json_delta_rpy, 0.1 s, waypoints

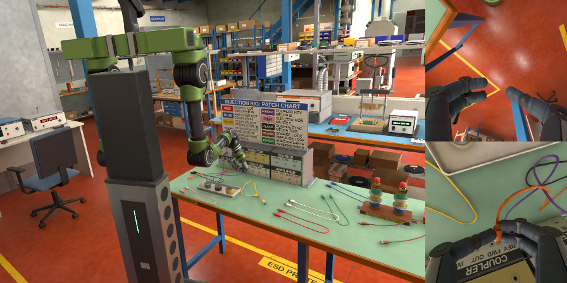R 468 -302 89, 31 9 -95, 40 89 22, 4, tips 0 -8 126, 12 13 130, -12 13 131. L 372 320 110, 25 12 -96, -43 90 0, 26, tips 0 22 129, 12 -21 131, -12 -21 131. Base. Camera -1085 -720 838, 89 33 -33, 32 -94 -9

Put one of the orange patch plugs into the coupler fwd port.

{"right": {"position": {"x": 61.6, "y": -45.9, "z": -60.2}, "rotation": {"roll": -5.7, "pitch": 3.0, "yaw": 11.3}, "grip": 0.00, "thumb": {"thumb_x": 0.0, "thumb_y": 17.4, "thumb_z": -13.4}, "index": {"index_x": 0.0, "index_y": -16.4, "index_z": -10.4}, "middle": {"middle_x": 0.0, "middle_y": -19.6, "middle_z": -12.5}}, "left": {"position": {"x": -0.5, "y": 0.8, "z": -0.1}, "thumb": {"thumb_x": 0.0, "thumb_y": -0.6, "thumb_z": 0.1}, "index": {"index_x": 0.0, "index_y": -0.1, "index_z": 0.1}, "middle": {"middle_x": 0.0, "middle_y": -0.1, "middle_z": 0.1}}, "base": {"forward": -0.1, "left": 0.0, "turn_left": 0.0}}
